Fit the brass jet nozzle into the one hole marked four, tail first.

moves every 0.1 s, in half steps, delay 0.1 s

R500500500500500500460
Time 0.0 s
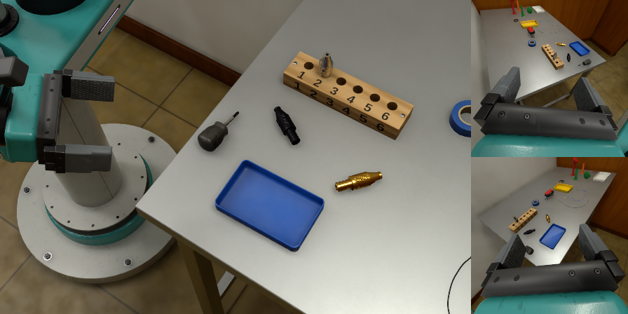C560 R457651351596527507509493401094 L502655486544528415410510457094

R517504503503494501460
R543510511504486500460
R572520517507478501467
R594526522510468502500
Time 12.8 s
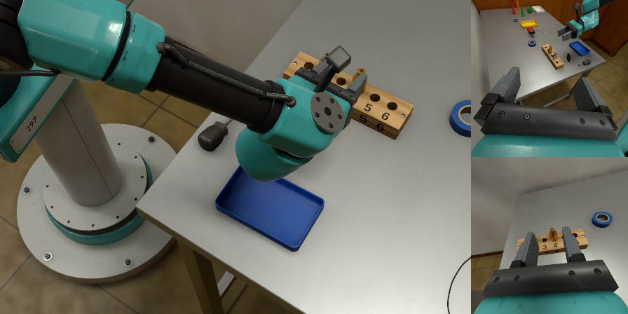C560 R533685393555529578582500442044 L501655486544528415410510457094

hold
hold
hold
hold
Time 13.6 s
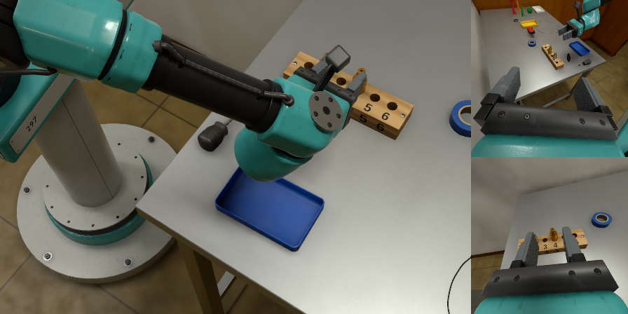C560 R533685393555529578582500442044 L502655486544528415410510457094

done
